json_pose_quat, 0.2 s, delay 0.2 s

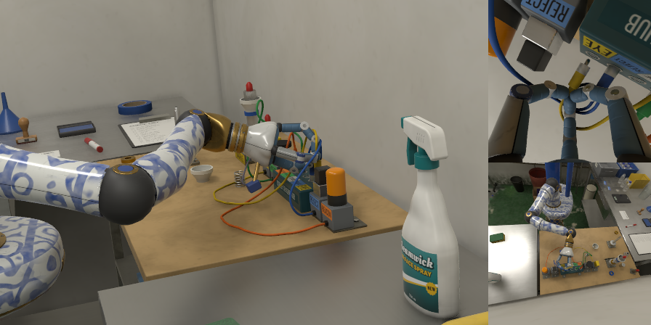R 740 83 105, 93 -21 -30, 22 98 -2, 1, tips 0 -10 133, 4 7 132, -6 4 131. Base. Camera 353 -1364 535, 16 95 -28, 98 -19 -9
{"arm": {"position": [0.740, 0.083, 0.105], "rotation": [0.588, 0.084, 0.802, -0.071], "gripper": 0.001, "thumb": [0.000, -0.010, 0.133], "index": [0.004, 0.007, 0.132], "middle": [-0.006, 0.004, 0.131]}, "base": [0.000, 0.000, 0.000]}

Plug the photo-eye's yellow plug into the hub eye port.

{"arm": {"position": [0.741, 0.084, 0.097], "rotation": [0.587, 0.084, 0.802, -0.072], "gripper": 0.000, "thumb": [0.000, 0.005, 0.122], "index": [-0.009, -0.005, 0.118], "middle": [0.009, -0.005, 0.118]}}
